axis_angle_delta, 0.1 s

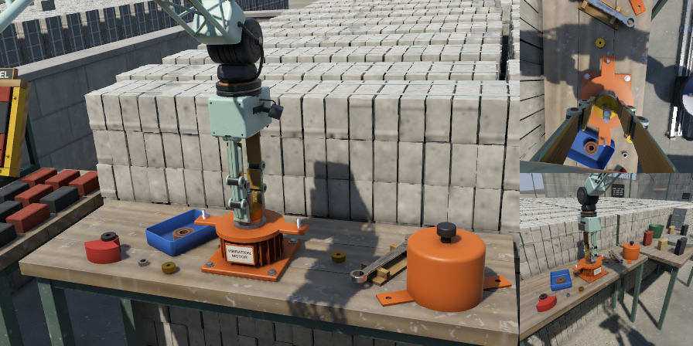R 1015 -61 927, 0 0 -100, -100 10 0, 56. Camera -12 -505 1402, 87 35 -34, 35 -93 -7

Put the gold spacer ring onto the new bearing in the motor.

position: 0.0 0.0 -0.1; rotation: 0.22 0.96 0.16 0.1; gripper: 7.4
